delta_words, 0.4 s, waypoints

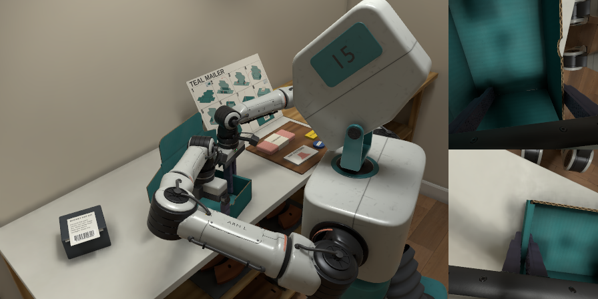R -18 779 1024, 0 100 0, -50 0 -87, 9. L -95 783 849, -3 100 -8, 87 -1 -50, 120. Base. Camera 1606, -3 52 85, 100 5 0

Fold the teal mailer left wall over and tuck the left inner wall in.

R right 1 down 2 away 1 tipaway 0 close 9 L left 17 up 5 near 28 ccw 1 B500500500
